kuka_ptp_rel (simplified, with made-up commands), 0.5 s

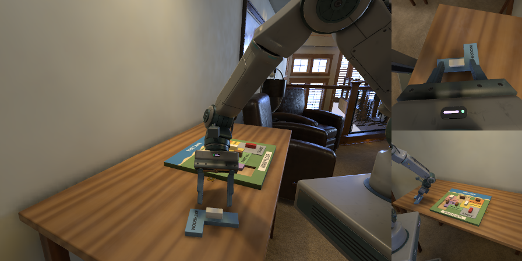R joints -93 46 -41 112 73 74 26, 144 458 48, -61 20 -76, 31 95 -1, 59. Torso joints 479. Camera -272 588 347, 94 -18 -27, -19 -98 1

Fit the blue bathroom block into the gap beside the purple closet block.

PTP_REL {A1 -0.25, A2 0.96, A3 1.30, A4 0.16, A5 1.41, A6 -1.23, A7 -0.50}
